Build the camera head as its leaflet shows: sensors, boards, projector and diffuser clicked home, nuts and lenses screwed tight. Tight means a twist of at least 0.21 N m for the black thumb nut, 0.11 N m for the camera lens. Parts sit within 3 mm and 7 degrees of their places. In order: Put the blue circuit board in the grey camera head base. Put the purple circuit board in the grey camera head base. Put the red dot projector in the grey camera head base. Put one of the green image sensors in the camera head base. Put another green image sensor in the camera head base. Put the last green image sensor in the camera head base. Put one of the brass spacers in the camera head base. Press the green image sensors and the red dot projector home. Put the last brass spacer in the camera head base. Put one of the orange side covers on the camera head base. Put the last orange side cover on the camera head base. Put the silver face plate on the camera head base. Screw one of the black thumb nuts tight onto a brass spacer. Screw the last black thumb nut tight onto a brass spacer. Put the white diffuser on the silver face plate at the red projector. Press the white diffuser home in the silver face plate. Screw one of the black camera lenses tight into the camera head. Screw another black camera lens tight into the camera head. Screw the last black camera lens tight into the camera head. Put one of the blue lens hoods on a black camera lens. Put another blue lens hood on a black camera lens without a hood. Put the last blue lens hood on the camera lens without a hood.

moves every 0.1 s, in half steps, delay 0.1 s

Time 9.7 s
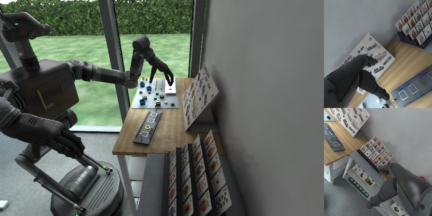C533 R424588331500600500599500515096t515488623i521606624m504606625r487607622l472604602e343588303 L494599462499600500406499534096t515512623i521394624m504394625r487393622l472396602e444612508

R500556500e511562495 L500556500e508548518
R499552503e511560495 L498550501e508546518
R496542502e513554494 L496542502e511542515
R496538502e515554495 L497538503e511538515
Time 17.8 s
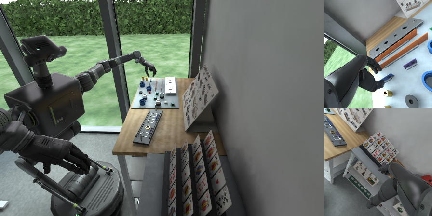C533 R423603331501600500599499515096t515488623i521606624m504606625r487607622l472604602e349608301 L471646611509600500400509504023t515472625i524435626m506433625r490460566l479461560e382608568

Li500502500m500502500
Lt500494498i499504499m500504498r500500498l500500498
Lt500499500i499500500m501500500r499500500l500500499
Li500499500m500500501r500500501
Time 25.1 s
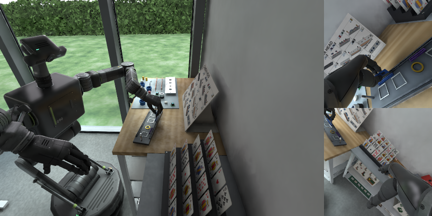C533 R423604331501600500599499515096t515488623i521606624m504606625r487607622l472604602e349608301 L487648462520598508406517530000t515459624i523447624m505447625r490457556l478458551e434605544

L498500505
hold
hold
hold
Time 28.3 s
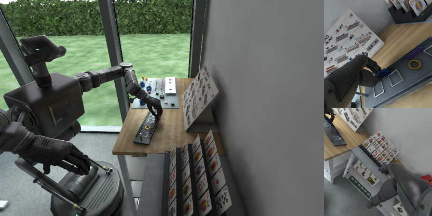C533 R423604331501600500599499515096t515488623i521606624m504606625r487607622l472604602e349608301 L486653463519598498406519528000t515459624i524447625m506447625r490457556l478458551e430607547

L499496503
L499494503
hold
L499494503500500500500
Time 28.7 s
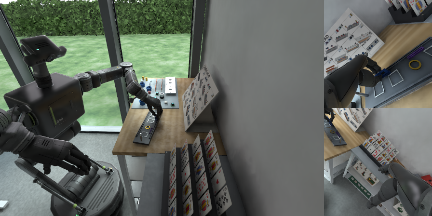C533 R423604331501600500599499515096t515488623i521606624m504606625r487607622l472604602e349608301 L486653463518598498406518528000t515459624i524447625m506447625r490457556l478458551e430607547

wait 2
L498496501t499489496i499505498m500507497
L498498501t500496499i499502499m500502499
Lt500501500i500499500m500499500
L499494503t500501500i500499500
L498472505t500502500i500498500m500498500
L498446510t500502500i500498500
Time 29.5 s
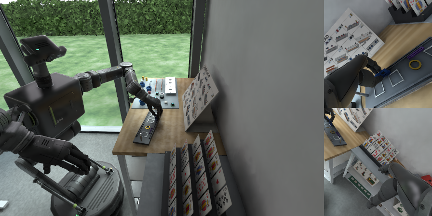C533 R423603331501600500599499515096t515488623i521606624m504606625r487607622l472604602e349608301 L486652464518598498406518528001t515461624i524445625m506445626r490457556l478458551e430607548

L495428527t500505500i500494500m500494500r500501501l500501501
L490428551501498502500t500507500i500493500m500493500r500503503l500500503
L486440581499494503500t500506500r500502506l500501504
L483460602499494503500t500504500m500497500r500501504l501502505
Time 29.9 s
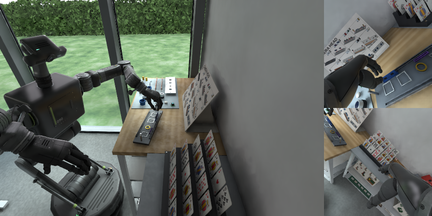C533 R423604331501600500599499515096t515488623i521606624m504606625r487607622l472604602e349608301 L485639471518598499405517528013t515467624i524439625m506439625r490460558l478458553e423603554

L482476616499494503500r500500503
L481486618500494504500r500500502l500500502
L484496619500492504500r500500502l500500502
L481504618499492503500r500500502e399504533
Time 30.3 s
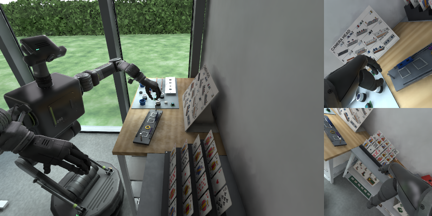C533 R423603331501600500599499515096t515488623i521606624m504606625r487607622l472604602e349608301 L482635494515599499404515523017t515469624i524437625m506437625r490460563l478460557e402602564

L481508618501494502500r500500502e402510525
L482508620501494502500r500500502
L482508620500494504500r500500502l501501501
L482508620500492504500
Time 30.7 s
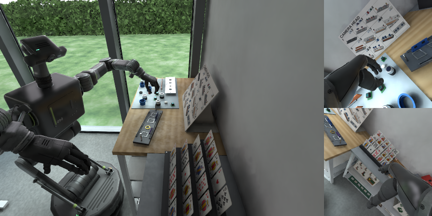C533 R423603331501600500599499515096t515488623i521606624m504606625r487607622l472604602e349609301 L479637517514599499403514519018t515469624i524437625m506437625r490460565l478460559e383603568

L482508620499492503500e431506503
L482508620499492503500e441508501
L482508620499492503500e455508498
L483508618502494504500e466506498
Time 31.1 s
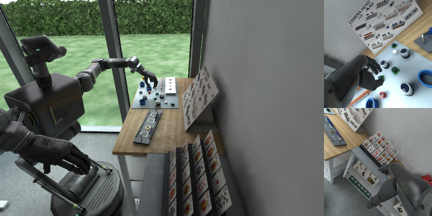C533 R423603331501600500599499515096t515488623i521606624m504606625r487607622l472604602e349608301 L476639542511599499402511513018t515469624i524437625m506437625r490460566l479461560e371604569

L483510618502494504500
L483510618502494504500
L483508618499492503500
L482510616499492503500
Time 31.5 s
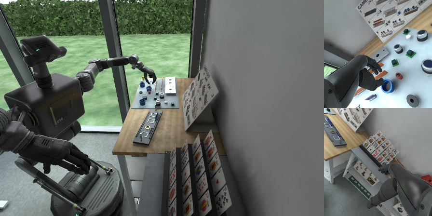C533 R423603331501600500599499515096t515488623i521606624m504606625r487607622l472604602e349609301 L473641566509600500401509509018t515469624i524437625m506437625r490460566l479461560e367605568

L485514601501494502500e504514500
L488518580501496502500e504512500
L494514545e504506500
Le500498500
